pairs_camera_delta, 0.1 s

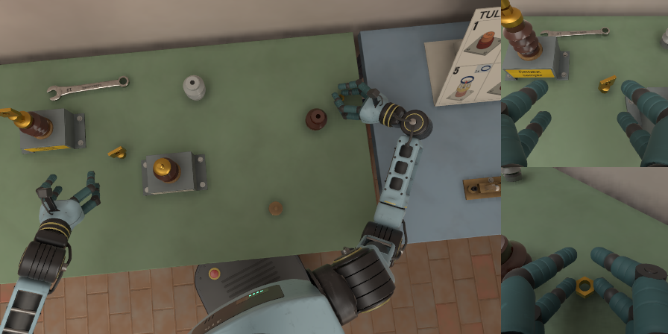R 249 -198 1122, -73 -43 54, 57 -82 11, 12, tips 19 -15 131, 19 14 131, -19 17 132, -19 -16 132. L -407 38 941, -6 -64 76, 100 -8 1, 70, tips 19 43 131, 19 -43 131, -19 -44 131, -19 44 131. Base. Camera 1127, 0 -13 -99

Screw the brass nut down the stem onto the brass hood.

R: position x=-22 y=+4 z=-43 rotation rx=+0.0 ry=-0.1 rz=-0.8 grip=+2 thumb thumb_x=+0 thumb_y=+0 thumb_z=+0 index index_x=+0 index_y=+1 index_z=+0 middle middle_x=+0 middle_y=-1 middle_z=+0 ring ring_x=+0 ring_y=+2 ring_z=+0 | L: position x=+0 y=+0 z=+0 grip=-1 thumb thumb_x=+0 thumb_y=+0 thumb_z=+0 index index_x=+0 index_y=+0 index_z=+0 middle middle_x=+0 middle_y=+1 middle_z=+0 ring ring_x=+0 ring_y=+0 ring_z=+0 | base forward=+0 left=+0 turn_left=+0.0
